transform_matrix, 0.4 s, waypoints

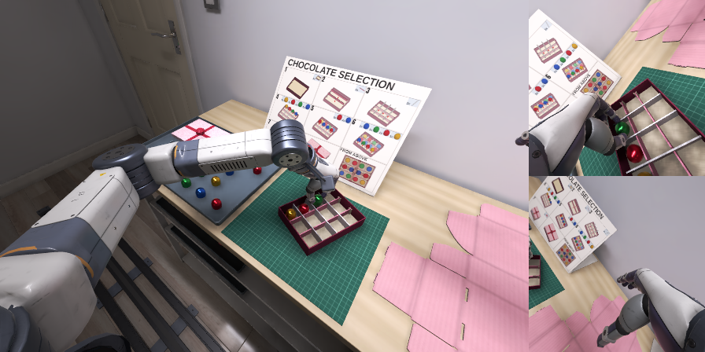R 476 -319 272, 0 0 -100, 100 0 0, 96, tips 15 -12 123, 21 106 124, 4 106 125, -13 107 122, -28 104 102. L 532 -16 38, 0 0 -100, -69 72 0, 12, tips 15 -28 124, 15 -64 125, 7 -44 66, -10 -42 59, -21 -41 53. Base. Head 15 44. Camera 129 22 482, 69 19 -70, 26 -96 0
right matrix: 0.001 1.000 0.000 0.476 1.000 -0.001 0.001 -0.319 0.001 0.000 -1.000 0.272; gripper: 0.096; thumb: 0.015 -0.012 0.123; index: 0.021 0.106 0.124; middle: 0.004 0.106 0.125; ring: -0.013 0.107 0.122; little: -0.028 0.104 0.102
left matrix: -0.721 -0.693 0.000 0.532 -0.693 0.721 0.005 -0.016 -0.003 0.003 -1.000 0.038; gripper: 0.012; thumb: 0.015 -0.028 0.124; index: 0.015 -0.064 0.125; middle: 0.007 -0.044 0.066; ring: -0.010 -0.042 0.059; little: -0.021 -0.041 0.053
base: 0.000 0.000 0.000
head: 0.268 0.773

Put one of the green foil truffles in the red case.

right matrix: 0.001 1.000 0.000 0.476 1.000 -0.001 0.000 -0.319 0.000 0.000 -1.000 0.272
left matrix: -0.720 -0.693 0.000 0.532 -0.693 0.720 0.004 -0.017 -0.003 0.003 -1.000 0.038; gripper: 0.014; thumb: 0.015 -0.025 0.124; index: 0.015 -0.065 0.125; middle: 0.007 -0.044 0.065; ring: -0.010 -0.042 0.058; little: -0.021 -0.042 0.053
